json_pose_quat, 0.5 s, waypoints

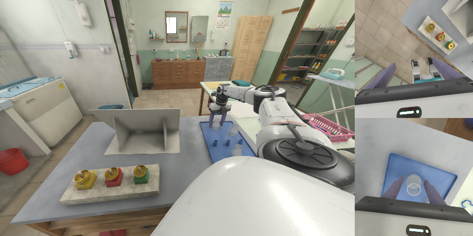R 319 -748 32, 0 0 -100, -63 -78 0, 72. L 426 112 391, 0 0 -100, 0 -100 0, 128. Base. Head -52 34. Camera 125 -69 537, 51 -65 -57, -78 -62 0
{"right": {"position": [0.319, -0.748, 0.032], "rotation": [0.000, -0.943, 0.333, 0.001], "gripper": 0.072}, "left": {"position": [0.426, 0.112, 0.391], "rotation": [0.000, 1.000, 0.000, 0.000], "gripper": 0.128}, "base": [0.000, 0.000, 0.000], "head": [-0.901, 0.601]}

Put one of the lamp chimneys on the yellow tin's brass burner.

{"right": {"position": [0.319, -0.748, 0.036], "gripper": 0.045}, "head": [-0.899, 0.601]}
